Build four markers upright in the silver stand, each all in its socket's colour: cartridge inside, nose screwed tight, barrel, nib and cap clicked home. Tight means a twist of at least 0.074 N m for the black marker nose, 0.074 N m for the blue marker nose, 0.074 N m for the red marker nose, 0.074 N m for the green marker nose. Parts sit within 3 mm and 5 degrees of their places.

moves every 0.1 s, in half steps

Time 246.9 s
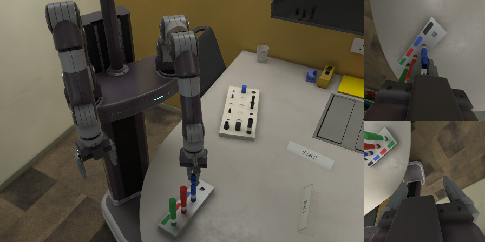C541 R431719444500600500416500446094e419606484 L509755464501600501600499490018e501640501

hold
hold
L499498503
hold
hold
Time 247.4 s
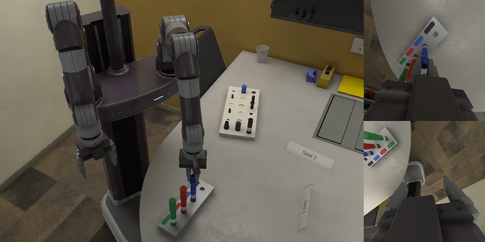C541 R431719444500600500416500446094e419606484 L508756464501600500600499491018e501640501

hold
hold
hold
L501498504
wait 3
L501500502
L501502502
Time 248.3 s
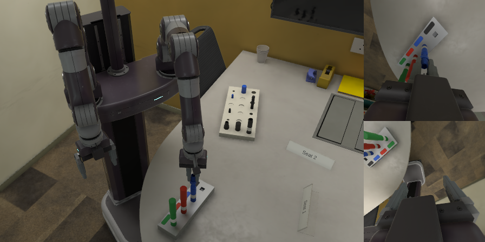C541 R431719444500600500416500446094e418606484 L509756464501600500600499491018e501640501

L501504502
L501508502
L502510503
L501512504
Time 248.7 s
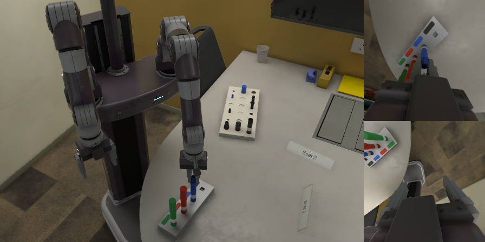C541 R431719444500600500416500446094e418606484 L509758464501600500600499491018e501641500

L499512503
L498512501
L498508501
L499506503
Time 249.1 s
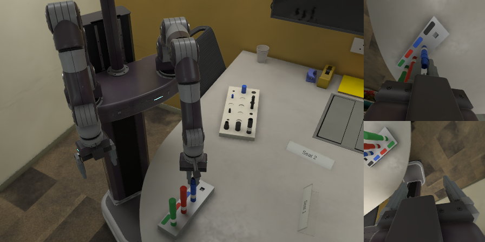C541 R431719444500600500416500446094e419606484 L509760464501600500600499491018e501643499

L501504502
L501504502
L499504503
hold
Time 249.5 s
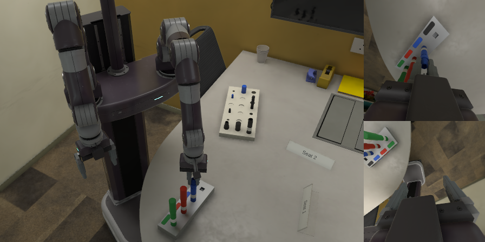C541 R431719445500600500416500446094e419606484 L509761464501600500600499491018e502644499

hold
hold
L499502503
L499496503
L499492503
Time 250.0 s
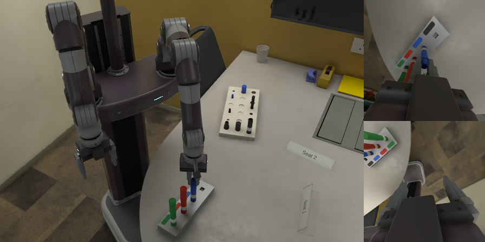C541 R431719444500600500416500446094e419606484 L509761464501600500600499491018e502644499

L499490503
L499498503
hold
hold
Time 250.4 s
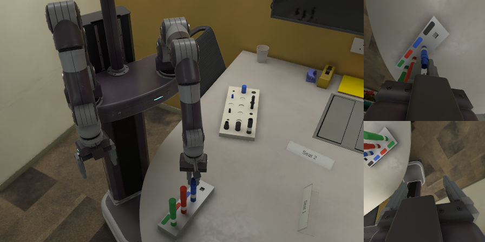C541 R431719445500600500416500446094e418606484 L509761464501600500600499491018e502644499

hold
hold
hold
L499500503501524502500
L499502503501568502500
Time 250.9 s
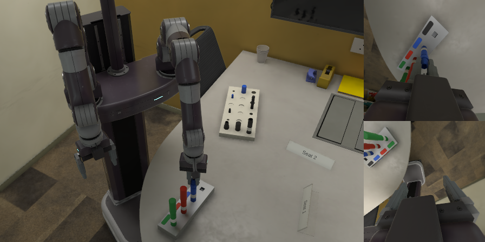C541 R431719444500600500416500446094e419606484 L509761464501600500598499478018e502644499

L499504503501600502500
L499504503501612502500
L499504503501614502500
L499504503500614500500
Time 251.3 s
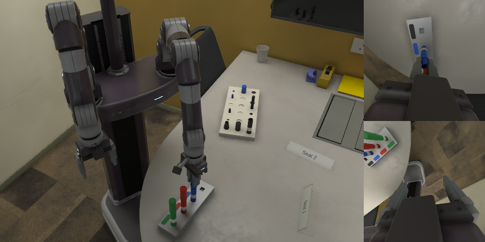C541 R431719445500600500416500446094e419606484 L509761464500600500552500415018e502644499

L501504504502616499500
L501504504502614499500
L501504504502614499500
L501504504502614499500
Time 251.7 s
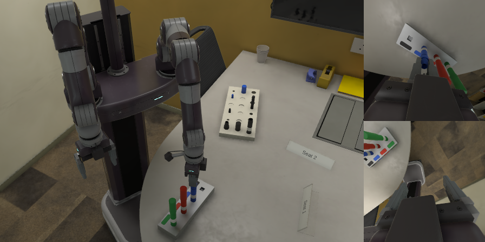C541 R431719444500600500416500446094e419606484 L509761464500600500472500404018e502644499

L501502504502614499500
L501502504502614499500
L502502503502614499500
L502504503501614497500
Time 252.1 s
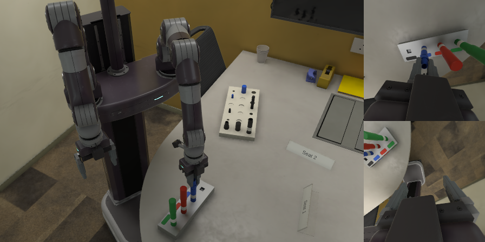C541 R431719444500600500416500446094e419606484 L509761464499600500410499456018e502644499

L502504503501616497500
L502502503501616497500
L504502502501614497500
L504502502501614497500
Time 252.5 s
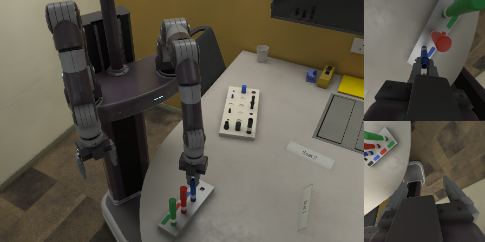C541 R431719444500600500416500446094e419606484 L509761464499600501407499536018e502644499

L502504503499614498500
L502504503498614497500
L502504503498614497500
L503502501499616498500
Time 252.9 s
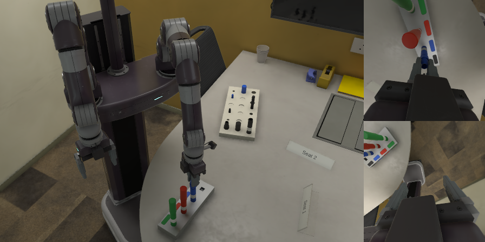C541 R431719445500600500416500446094e419606484 L509762465500600501464499593018e502644499

L503504501499616498500
L503504501499614498500
L501504502499614498500
L500502500497614499500
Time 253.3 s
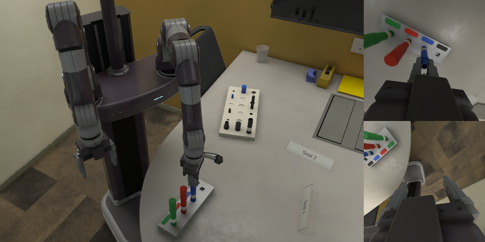C541 R431719445500600500416500446094e419606484 L509762464500600501545499589018e502645498

L501504502497598499500
L501504502497568499500
L500504500498548501500
L500502500500540500500
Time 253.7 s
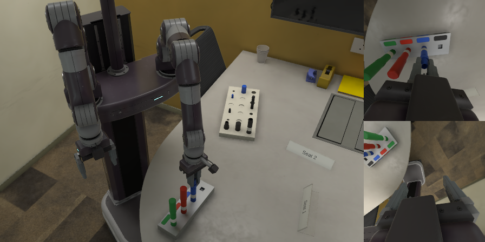C541 R431719445500600500416500446094e419606484 L509762464500600501581499559018e502645498

L498504501498538501500
L499504503498538501500
L499504503498530501500
hold
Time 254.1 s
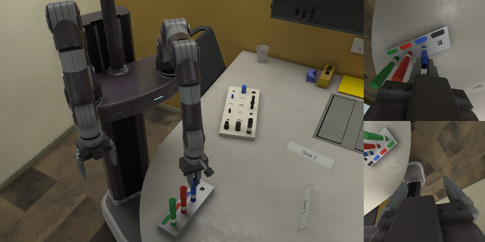C541 R431719445500600500416500446094e419606484 L509762464500600501592499538018e502645498

L499504503498504501500
hold
hold
L498500501500500500510
L498498501500494500509
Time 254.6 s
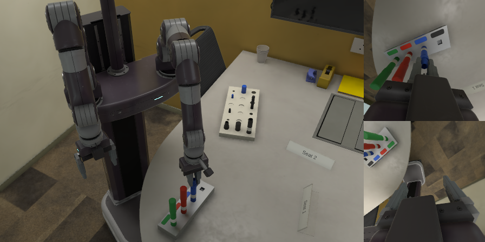C541 R431719444500600500416500446094e419606484 L509762464500600501593499538020e502645498

L499496503498456501500
L499496503497416499500
L501498502499398498500
L501498502500394500500
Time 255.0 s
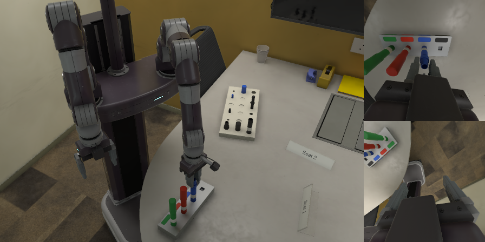C541 R431719445500600500416500446094e418606484 L509761464501600501564499577027e502644499

L501498502498392501500
L498498501498392501500
L498498501500394500500
L499498503500394500500
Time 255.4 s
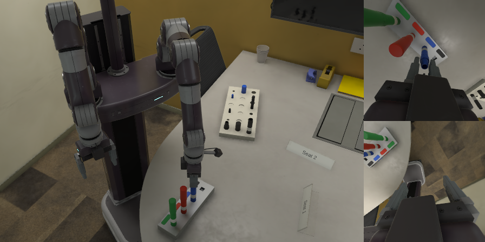C541 R431719444500600500416500446094e419606484 L509761464500600501490500600027e502644499

L501498502500394500500
L501498502500392500500
L499500503500392500500
L499500503499392498500
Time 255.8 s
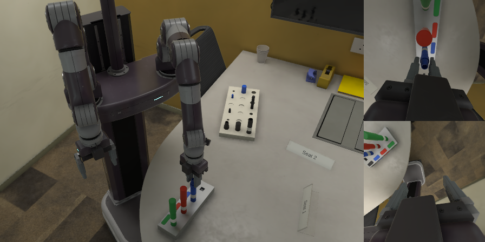C541 R431719444500600500416500446094e419606484 L509761464500600501423500563027e502644499

L499498503499394498500
L499498503498394501500
L499498503498394501500
L501498502500394500500
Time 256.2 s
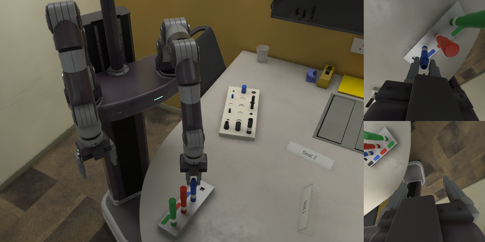C541 R431719444500600500416500446094e419606484 L509761464501600500400501491027e502644499

L501498502500392500500
L499500503498392501500
L499500503498392501500
L499498503500394500500
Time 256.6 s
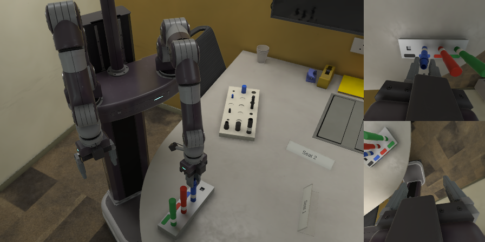C541 R431719444500600500416500446094e419606484 L509762464500600500436500423027e502644499

L501498502500394500500
L501498502500392500500
L499498503497392499500
L499498503497394499500
